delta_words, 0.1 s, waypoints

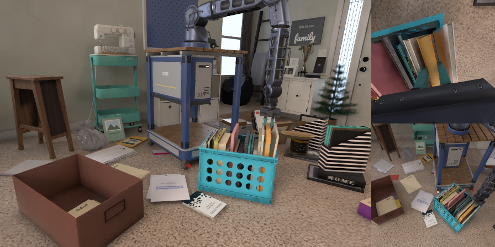R 506 368 1277, 0 100 0, 95 0 -32, 23. Camera 743, 1 27 96, 100 -2 0

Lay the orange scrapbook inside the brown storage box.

R up 60 ccw 1 close 23
